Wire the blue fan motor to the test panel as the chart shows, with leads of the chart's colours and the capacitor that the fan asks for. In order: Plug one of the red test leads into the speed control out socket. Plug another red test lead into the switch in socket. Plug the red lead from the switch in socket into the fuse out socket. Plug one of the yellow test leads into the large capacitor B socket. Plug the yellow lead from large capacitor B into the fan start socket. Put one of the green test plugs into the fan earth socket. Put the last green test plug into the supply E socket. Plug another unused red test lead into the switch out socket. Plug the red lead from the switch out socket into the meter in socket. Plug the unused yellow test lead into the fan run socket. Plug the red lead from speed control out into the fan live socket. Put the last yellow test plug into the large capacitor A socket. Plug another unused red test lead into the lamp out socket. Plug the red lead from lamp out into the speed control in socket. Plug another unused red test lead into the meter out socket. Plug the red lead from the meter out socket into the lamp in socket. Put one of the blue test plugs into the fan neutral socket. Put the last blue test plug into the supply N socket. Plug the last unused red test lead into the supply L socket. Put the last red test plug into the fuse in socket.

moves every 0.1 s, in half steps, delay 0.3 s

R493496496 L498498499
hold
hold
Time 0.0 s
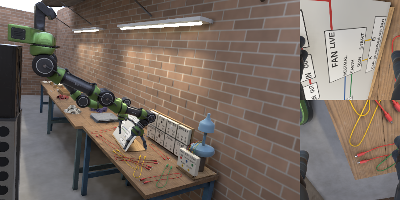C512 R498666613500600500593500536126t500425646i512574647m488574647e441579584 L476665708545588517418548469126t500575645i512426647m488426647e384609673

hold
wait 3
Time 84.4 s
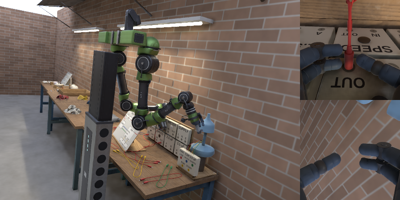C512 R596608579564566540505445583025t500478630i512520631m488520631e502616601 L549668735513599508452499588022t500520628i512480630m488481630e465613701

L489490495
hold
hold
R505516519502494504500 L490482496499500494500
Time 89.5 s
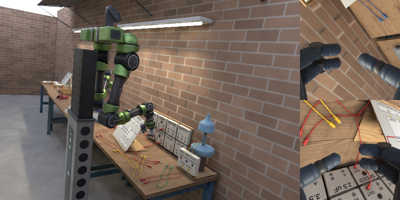C512 R517658660487588546431459559025t500478630i512520631m488520631e454613582 L436608792564566539423555534024t500521630i512480631m488480631e414616697

hold
hold
hold
hold
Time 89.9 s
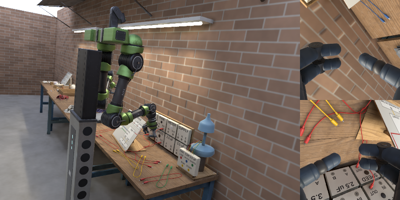C512 R517657660487588546431459559025t500478630i512520631m488520631e454612581 L437608792564566539423555534024t500521630i512480631m488480631e414616697

L506500499500500500500
hold
hold
R497502498499498497500
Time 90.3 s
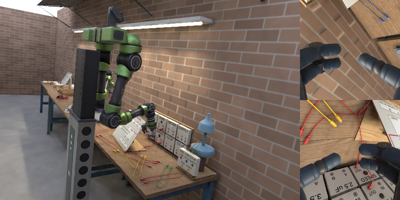C512 R518658660487588546431458559025t500478630i512520631m488520631e454612582 L437608792564566539423555534024t500521630i512480631m488480631e414616697

R498524503495492490500
R504552512488482478500
R507582530482468465500
R504600550479456454500
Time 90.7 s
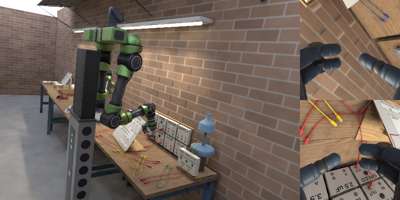C512 R518658660488588546430460559025t500478630i512520631m488520631e455612581 L436608792564566539423555533024t500521630i512480631m488480631e414616697

R490602576482444453500
R475598593484438457500
R465606579481444470500
R461616549478454482500
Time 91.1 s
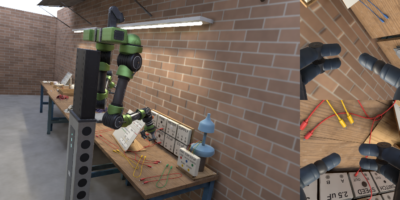C512 R519673667499594534412483544025t500478630i512520631m488520631e461613581 L437608792564566539423555533024t500521630i512480631m488480631e414616697

R469608509476472492500
R480588483479486499500
R490554478
hold
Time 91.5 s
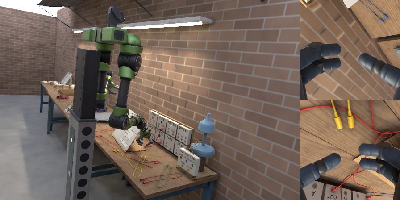C512 R513692677504597523402500519025t500478630i512520631m488520631e468615588 L436608792564566539423555533024t500521630i512480631m488480631e414616697

hold
hold
hold
hold
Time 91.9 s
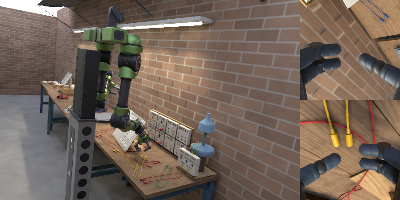C512 R512699674503598517401500517025t500478630i512520631m488520631e468615590 L437608792564566539423555534024t500521630i512480631m488480631e414616697

R509508496500498500500t500504500i500497500m500496500
R520518494t500505498i500496499m500496499
R529526492499496502500t500503500i500497500m500497500 L499498497
R532528489499496502500t500506497i500496498m500496498
R531528491500496500500t500500501i500500501m500500501
R531528491500496500500i500500501
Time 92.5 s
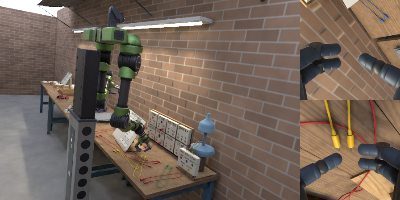C512 R514700674503598517401500516018t500482629i512518630m488517630e468615591 L436608792564566539423555533024t500521630i512480631m488480631e414616697

R523530493i500501501m500501501
R512528496
R502528497
R498524499
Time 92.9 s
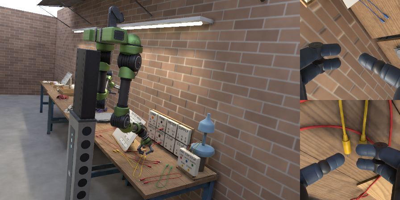C512 R519705672502599517401499514016t500483629i512517631m488516631e469616594 L437608792564566539423555533024t500521630i512480631m488480631e414616697

R498520499
R501514498
R505512496
R512508496
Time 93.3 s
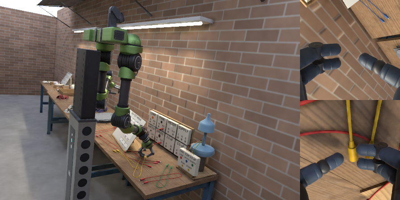C512 R520710672502599517401499513017t500483630i512517631m488516631e470616595 L437608792564566539423555533024t500521630i512480631m488480631e414616697

R518506494
R519504495
R519504495m500501500
R519502495
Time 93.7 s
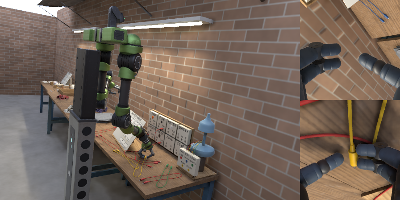C512 R521712672502599517401499513017t500483630i512516630m488516631e470616597 L437608792564566539423555534024t500521630i512480631m488480631e414616697

R515502495
hold
R501500498
R498500499
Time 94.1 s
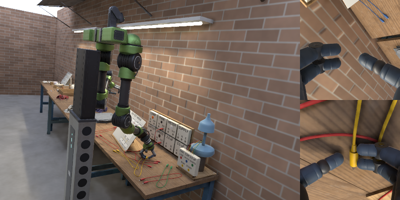C512 R525712672501599517401499513017t500483630i512518630m488517630e470616598 L436608792564566539423555533024t500521630i512480631m488480631e414616697

R496504500
R497508498
hold
R498508499i500500501
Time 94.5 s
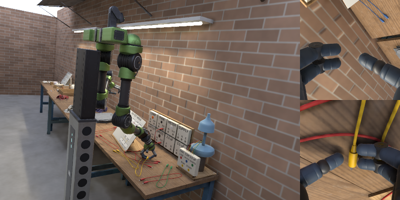C512 R525712671501599517401499513017t500483630i512517630m488517630e470616598 L437608792564566539423555533024t500521630i512480631m488480631e414616697

Rm500501501
hold
hold
Rt500505500i500496501m500496501
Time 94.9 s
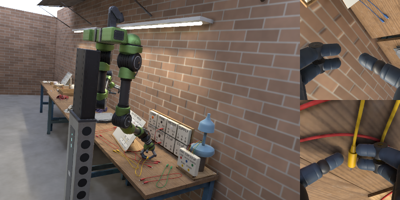C512 R525712672501599517401499513017t500483630i512516630m488516630e470616598 L436608792564566539423555534024t500521630i512480631m488480631e414616697

hold
Rt500505499i500496500
R499508497t500505500i500495500m500496500
Rt500501500i500501500m500496500
Ri500501500m500496501
